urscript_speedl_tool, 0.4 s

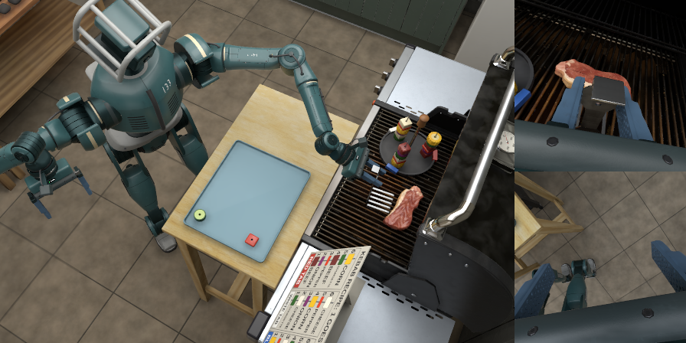R -519 1168 559, 17 96 -24, -81 -1 -59, 110. L 388 1338 725, 84 42 -35, -38 0 -92, 35. Base. Camera 1453, 0 87 49, 100 0 0

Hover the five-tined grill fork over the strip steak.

speedl(in_tool([0.000, 0.000, 0.000, 0.00, 0.00, 0.00]), a=5) # right
rq_move(0) # right
speedl(in_tool([-0.001, 0.000, 0.001, 0.00, 0.00, 0.00]), a=5) # left
rq_move(113) # left
set_base([0.000, 0.000, 0.000])
